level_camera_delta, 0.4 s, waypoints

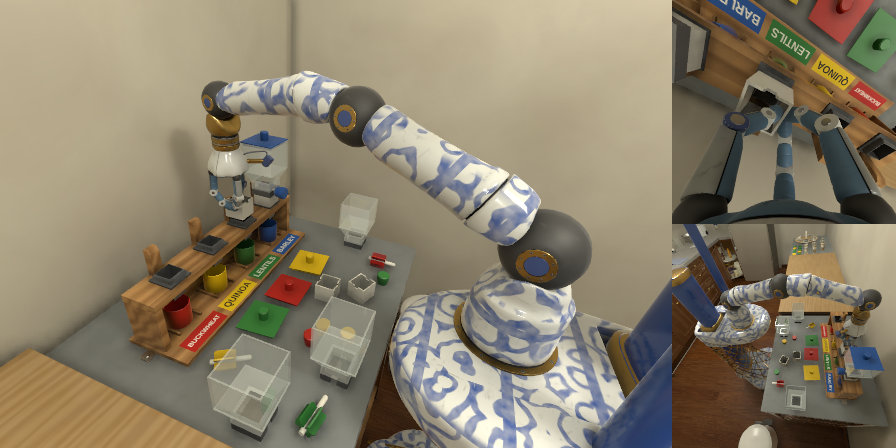R -225 409 753, 2 100 4, -35 4 -93, 0, tips 0 -9 146, 5 4 146, -6 5 145. Base. Camera 609, 4 51 86, 100 -7 0

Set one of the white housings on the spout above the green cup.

R502509499503503499503t500515492i485489488m515490489 B500500500
